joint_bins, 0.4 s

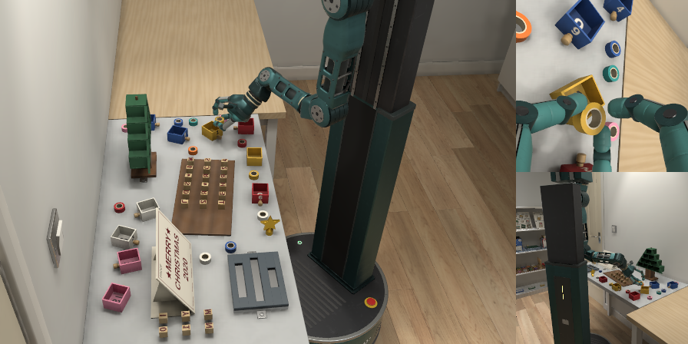R joints 92 -4 95 42 -79 21, 174 -403 87, 23 -75 -63, -74 -55 39, 27, tips 0 -25 151, 14 8 149, -21 12 151. Torso joints 782. Base. Camera 1169 900 1228, -51 -56 -64, -76 65 4

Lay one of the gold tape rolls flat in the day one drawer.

121 141 101 129 143 124 21 128 128 128 128 128 128 128 128 128 128 128 128 128
